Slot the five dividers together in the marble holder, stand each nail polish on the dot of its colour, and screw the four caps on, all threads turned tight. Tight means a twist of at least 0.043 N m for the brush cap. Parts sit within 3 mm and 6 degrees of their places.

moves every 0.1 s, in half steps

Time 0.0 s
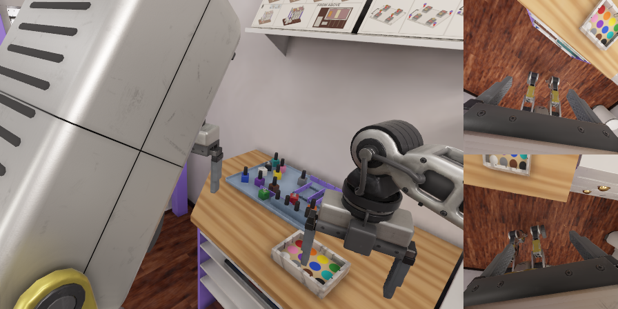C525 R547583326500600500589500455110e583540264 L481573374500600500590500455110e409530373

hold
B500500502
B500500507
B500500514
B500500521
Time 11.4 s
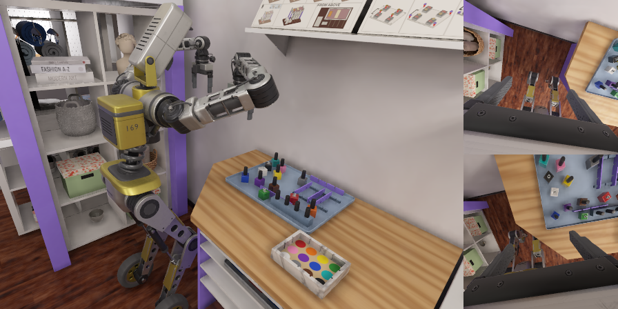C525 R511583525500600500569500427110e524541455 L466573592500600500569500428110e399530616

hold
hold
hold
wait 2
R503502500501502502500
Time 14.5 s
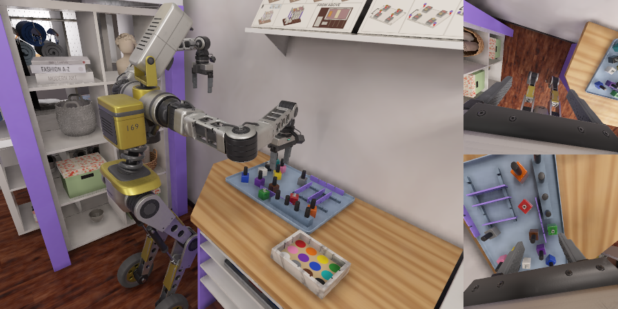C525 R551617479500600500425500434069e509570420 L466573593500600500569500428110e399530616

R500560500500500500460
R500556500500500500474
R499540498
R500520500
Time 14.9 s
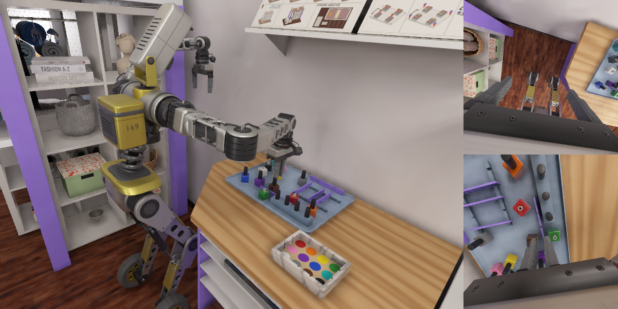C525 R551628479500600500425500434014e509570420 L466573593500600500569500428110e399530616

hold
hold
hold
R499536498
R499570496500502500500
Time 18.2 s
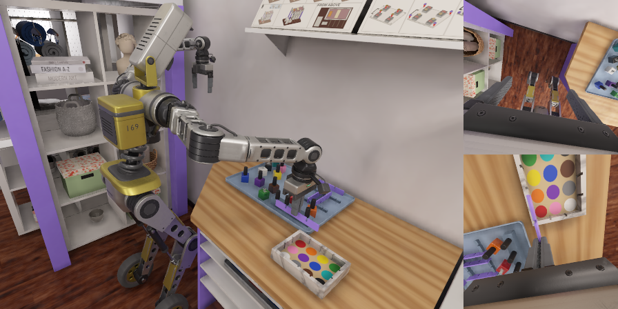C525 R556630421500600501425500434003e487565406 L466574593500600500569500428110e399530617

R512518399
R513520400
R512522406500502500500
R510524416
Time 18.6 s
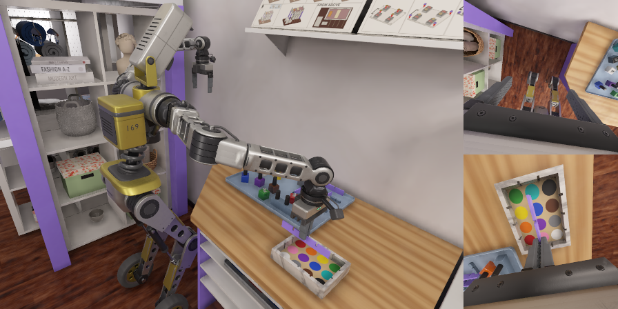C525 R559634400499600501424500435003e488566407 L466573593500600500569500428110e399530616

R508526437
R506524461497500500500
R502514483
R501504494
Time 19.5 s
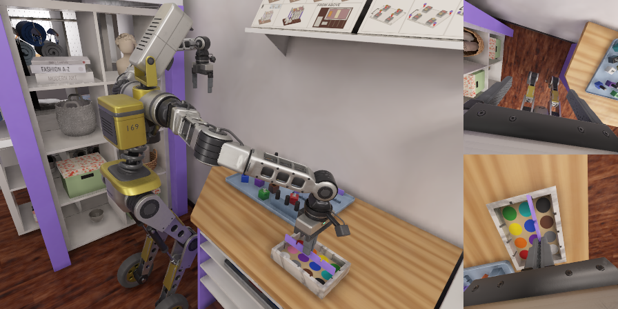C525 R560639393501600499424500435003e491568408 L466573593500600500569500428110e399530616

R500510500494500495500
R501510502
R500508503
R498506501
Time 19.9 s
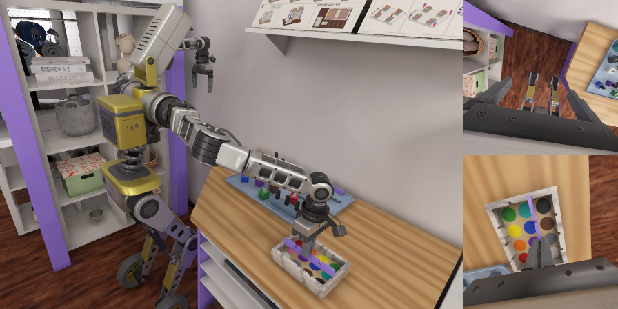C525 R560641393503600497424500435003e489567407 L466573593500600500569500428110e399530616

R498506501
R500508500505500504500
R501510502508498507500
R501512502
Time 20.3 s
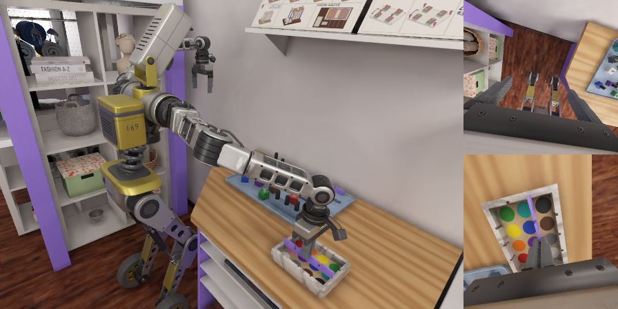C525 R559642393500600500424500435003e491568408 L466573593500600500569500428110e399530616

R500512500e506510501
R500510500e500508500
R500510500e503506500
R500512500
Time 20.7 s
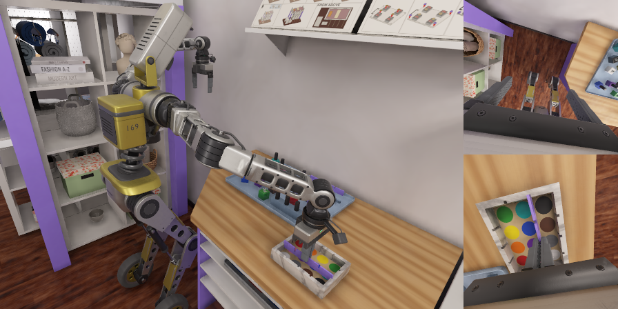C525 R559645393500600500424500435003e492570408 L466574593500600500569500428110e399530616

R500512500
R500512500
R500510500
R500508500
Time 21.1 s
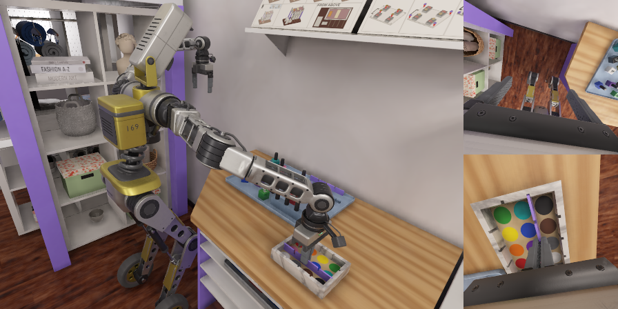C525 R559647393500600500424500435003e493570409 L466573593500600500569500428110e399530616

R500500500
hold
hold
hold
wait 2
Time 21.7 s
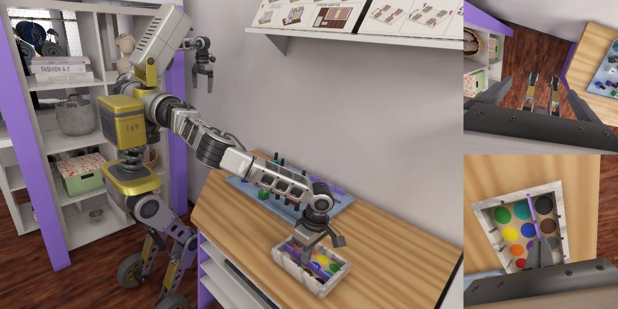C525 R559647393500600500424500435003e493570409 L466573593500600500569500428110e399530616

R500500500500500500510
hold
R500498500
R499486498
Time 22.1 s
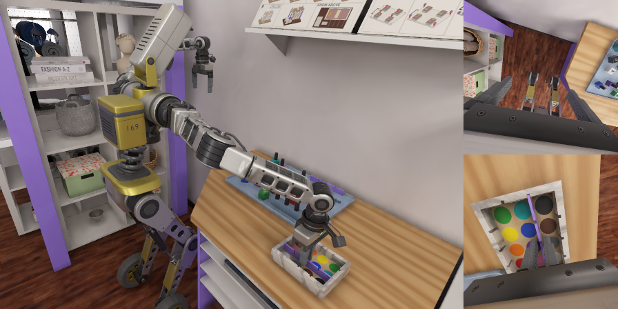C525 R560647393500600500424500435013e493570409 L466573593500600500569500428110e399530616

R501468502
R508450517502500499500
R517440540503500498515
R527446567504500495500
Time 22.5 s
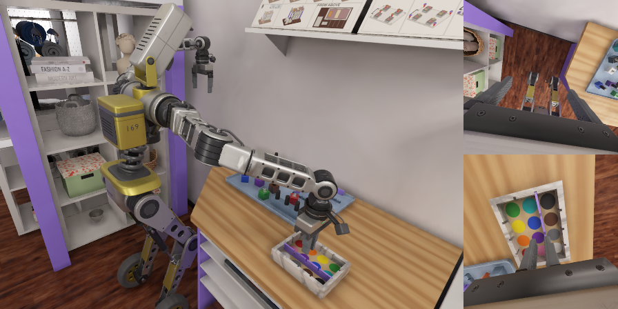C525 R561637397501600501424501435028e491568408 L466573593500600500569500428110e399530616

R537458587505500494500
R541472599505500494500e526508511
R545480604508500494500
R546486605507500492500
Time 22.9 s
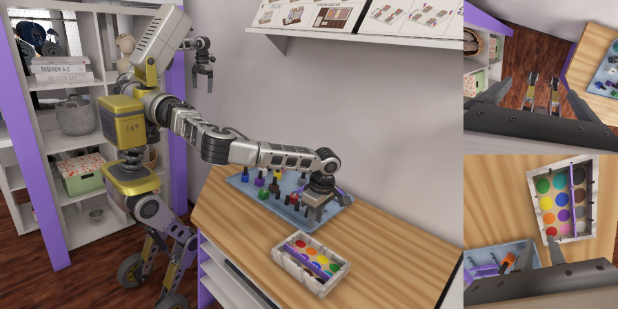C525 R570630417506600505425508435028e495568410 L466574593500600500569500428110e399531616

R543490605507500492500
R543492605508500491500
R545492604508500491500
R545492604507500492500
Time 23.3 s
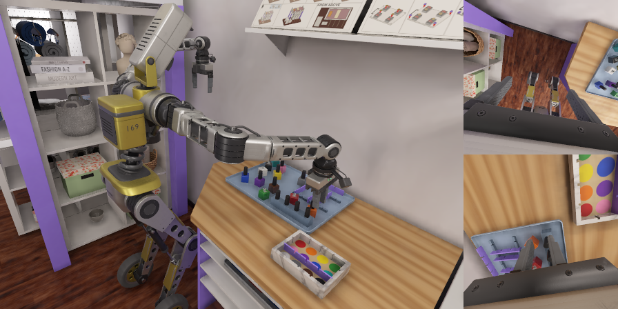C525 R580628439512599510425515436028e504569416 L466573593500600500569500428110e399530616

R545492604507500492500
R545492604508500491500
R543492605508500491500
R545492604507500492500
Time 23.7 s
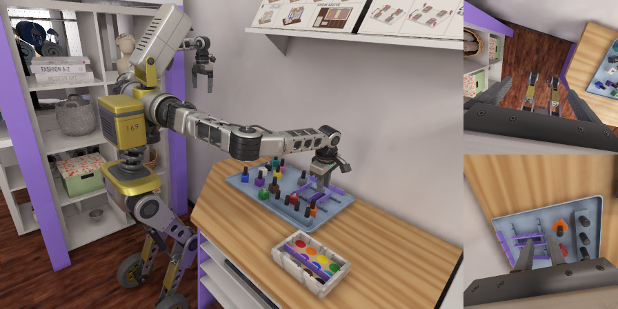C525 R590627461517597515426523437028e514571425 L466573593500600500569500428110e399530616

R545492604507500492500
R545496604507500492500e545506561
R543500605507500492500e542502566
R541508599506500491500
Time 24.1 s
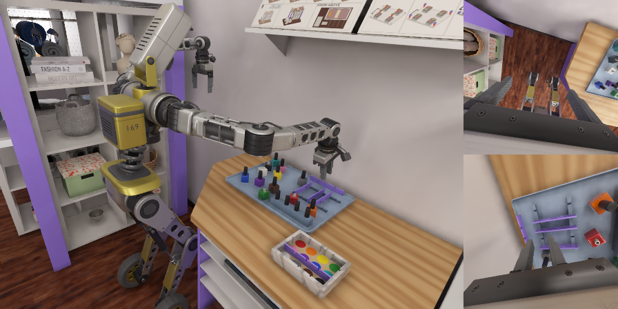C525 R600626484522595520428530438028e524573438 L466573593500600500569500428110e399530616

R538520589505500494500
R526530563504500495500
R515532536
R506522511
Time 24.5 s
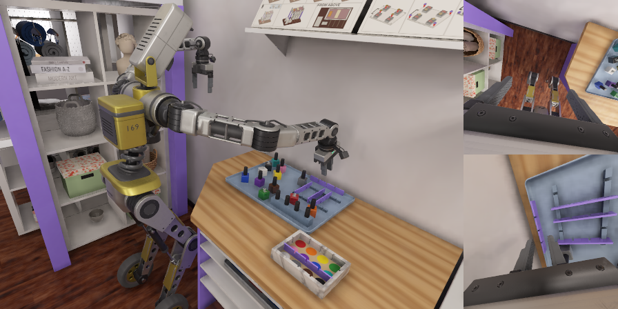C525 R606631498526594522429534439028e529576450 L466573593500600500569500428110e399530616

hold
R500500500
R500500500
R501504502
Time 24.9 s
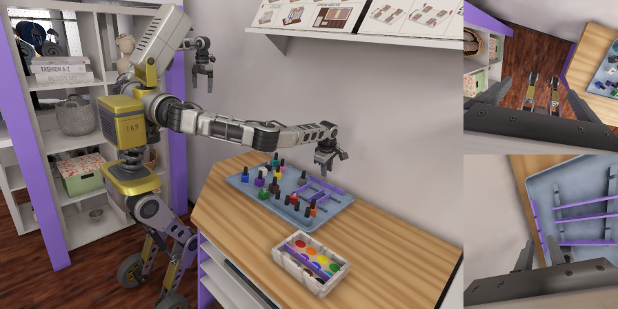C525 R606632498526594522429534439028e529576450 L466573593500600500569500428110e399530616

R502518503
R504534509
R508544511
R511546512
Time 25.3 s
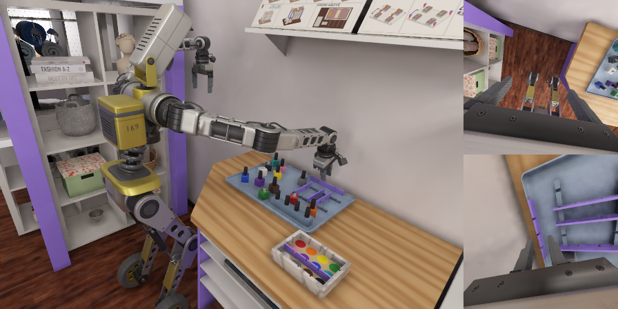C525 R607640500526594522429534439028e530578453 L466573593500600500569500428110e399531616

R511546512502500499500
R511544512
R512534509
R508524507
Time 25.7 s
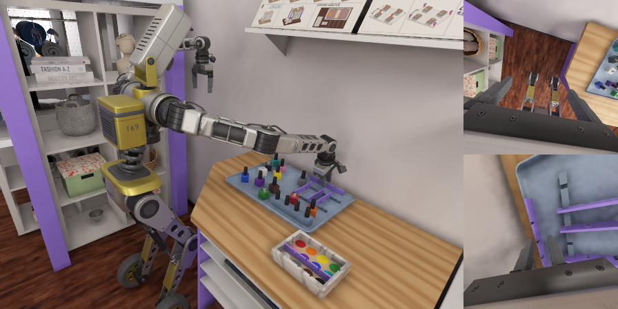C525 R610648502526594523429535439028e531582459 L466573593500600500569500428110e399531616

R502512503
R500506500
hold
R500500500500500500472
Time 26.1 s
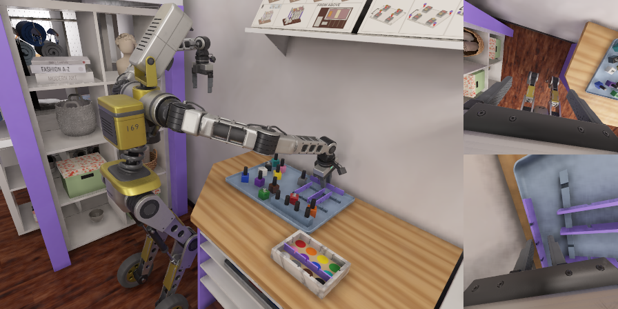C525 R610649502526594523429535439028e531583460 L466573593500600500569500428110e399531616

R500498500
hold
hold
hold
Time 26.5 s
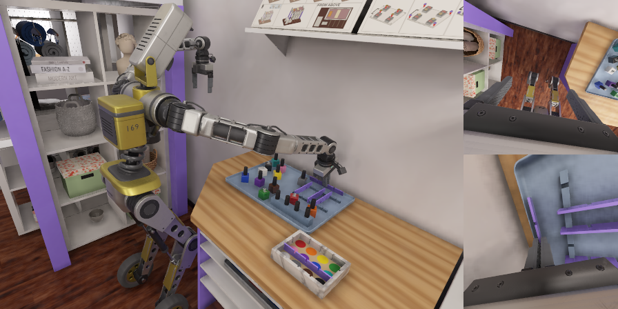C525 R610649503526594523429535439003e532583460 L466573593500600500569500428110e399531616

hold
R498488497
R495474494
R494460492498500501500
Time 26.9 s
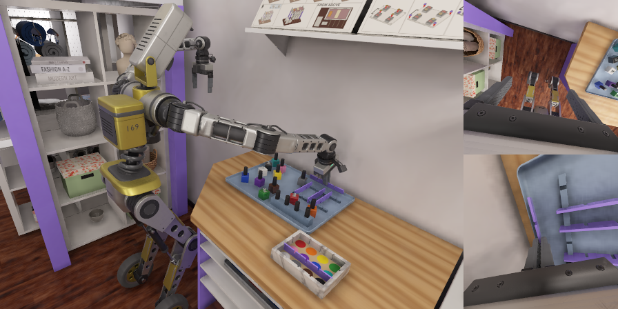C525 R609645502526594523429535439003e531582458 L466573593500600500569500428110e399531616

R493450490
R488436474498500504500
R481428452496500505500
R474438427496500505500
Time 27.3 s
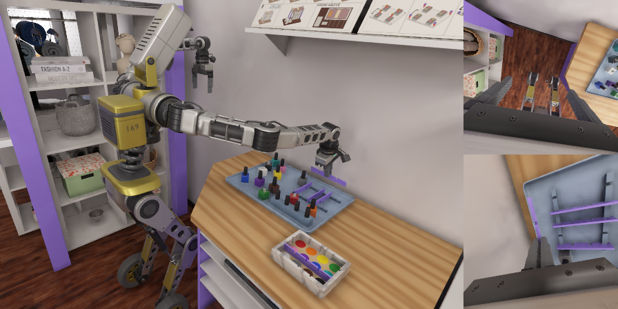C525 R606632494524595521428532438003e530577451 L466573593500600500569500428110e399531616

R467454412495500506500
R463472403493500508500
R462482401493500508500
R459492398494500509500
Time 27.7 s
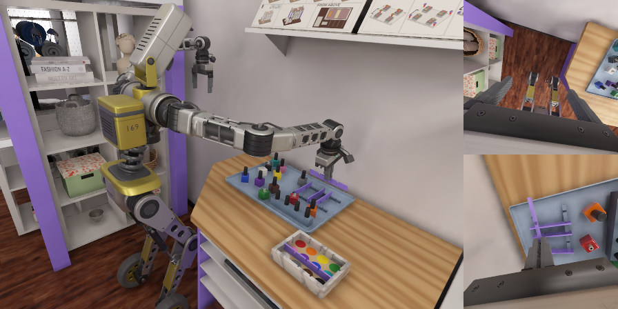C525 R598626473519597516427525437003e523573436 L466573593500600500569500428110e399531616

R459498398494500509500
R459500398493500508500
R461500397493500508500
R461500397493500508500
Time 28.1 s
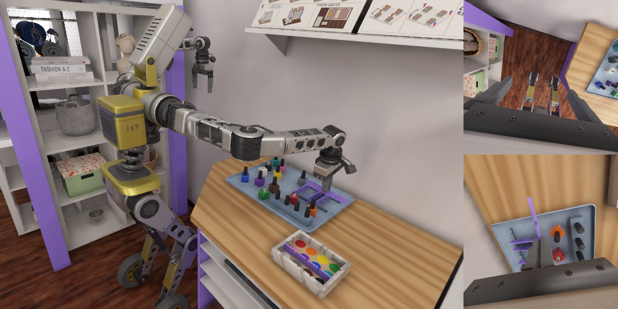C525 R589626451514598512425518436003e514571424 L466573593500600500569500428110e399531616

R459500398492500509500
R459500398492500509500
R461500397494500509500e466498468
R461502397494500509500
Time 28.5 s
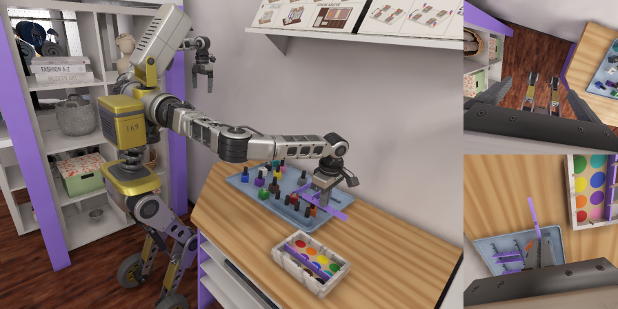C525 R580626429508599507425511435003e505570416 L466574593500600500569500428110e399531616

R461504397493500508500
R460510400493500508500
R462518401493500508500
R465532409494500505500
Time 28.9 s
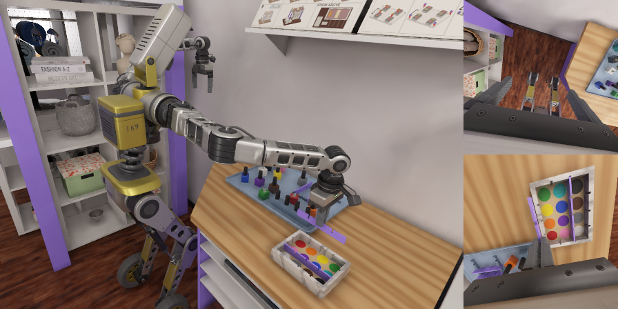C525 R571629408502600503424503435003e499568412 L466573593500600500569500428110e399531616

R470544423495500504500e487506490
R482548449495500504500
R492542476
R497526492
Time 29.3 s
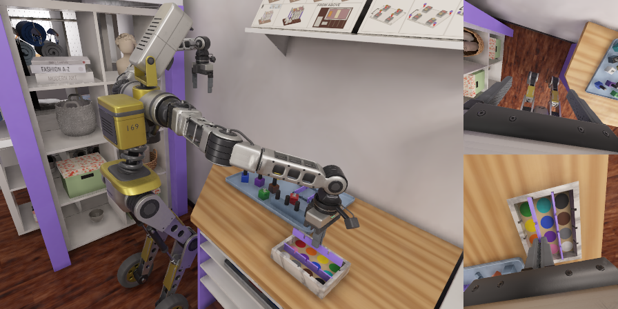C525 R567638399500600500424500435003e498569411 L466574593500600500569500428110e399530616

hold
hold
hold
hold
R503502500496502498500
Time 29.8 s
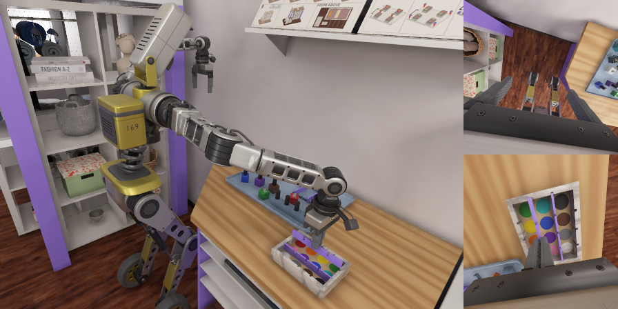C525 R567639399500600500424500435003e498569411 L466573593500600500569500428110e399530616

R503504500494502495500
R502506499495500494500
R500506500498500497500
R498506501
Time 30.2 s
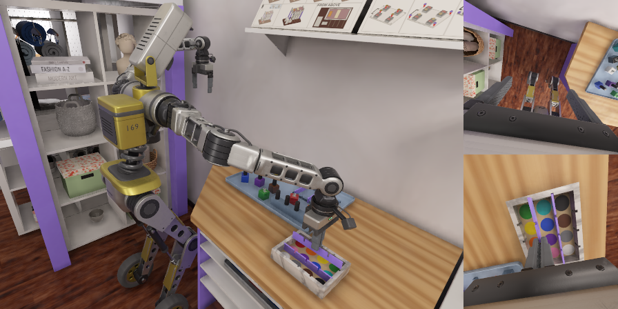C525 R568640399503600497424500435003e496569411 L466573593500600500569500428110e399530616

R500506503
R500508503505500504500
R501510502508500507500
R501510502
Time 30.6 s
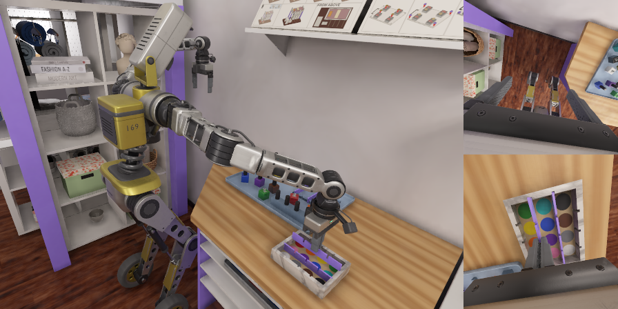C525 R568642399500600500424500435003e498570412 L466573593500600500569500428110e399530616

R500510500501500502500
R500512500
R500512500
R500512500
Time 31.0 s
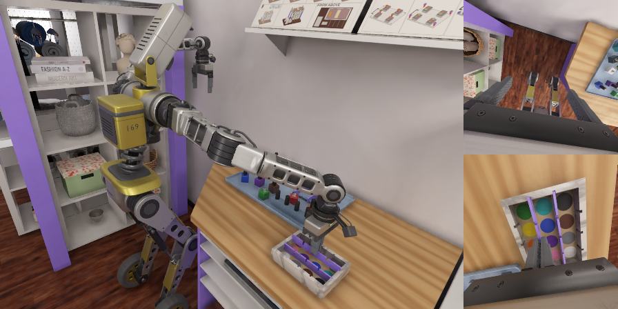C525 R568644399500600500424500435003e499570412 L466573593500600500569500428110e399530616

R500512500
R500512500
R500512500
R500508500
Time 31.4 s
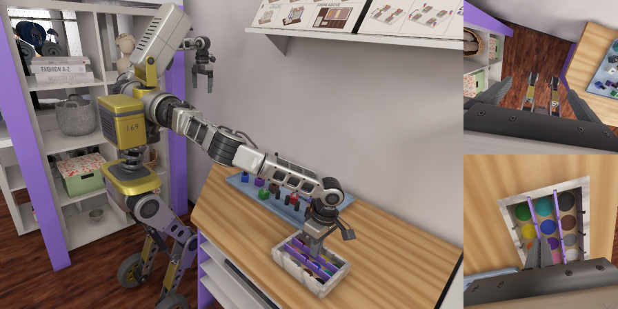C525 R568647399500600500424500435003e500570413 L466573593500600500569500428110e399530616

R500504500
hold
hold
R500502500500500500510
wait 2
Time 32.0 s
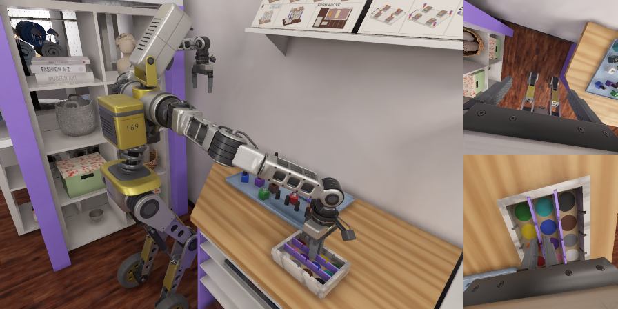C525 R568647399500600500424500435013e500570413 L466574593500600500569500428110e399530616

R500500500
R500494500
R500484500
R504470509500504500500
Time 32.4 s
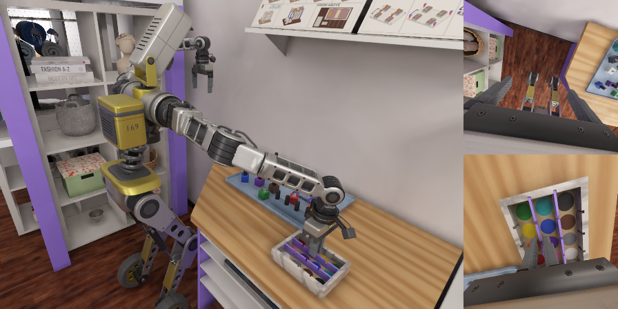C525 R568645399500600500424500435013e500570413 L466573593500600500569500428110e399530616

R510460527501514502500
R519458548502526503505
R526466573504538502500
R533474588504548502500
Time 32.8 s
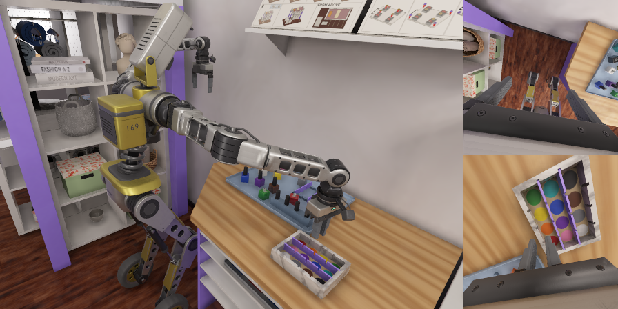C525 R572636411499600503411500454018e501569414 L466573593500600500569500428110e399530616

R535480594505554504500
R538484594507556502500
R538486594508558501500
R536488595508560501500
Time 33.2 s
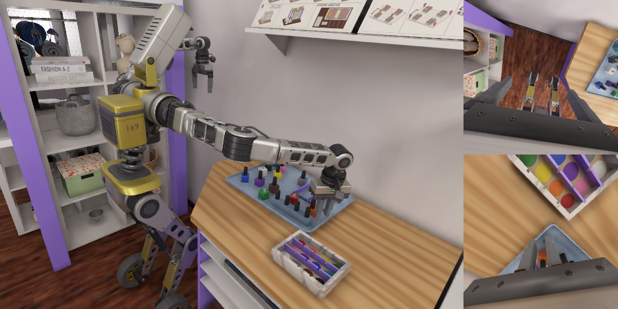C525 R581633431500600508400500494018e509570419 L466573593500600500569500428110e399530616

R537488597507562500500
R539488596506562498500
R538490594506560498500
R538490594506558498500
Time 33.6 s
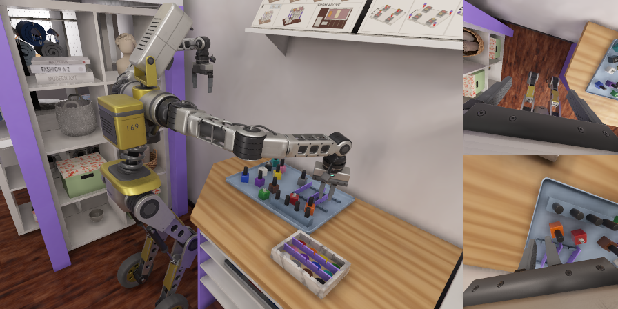C525 R589631452505599511408500538018e516572426 L466573593500600500569500428110e399530616

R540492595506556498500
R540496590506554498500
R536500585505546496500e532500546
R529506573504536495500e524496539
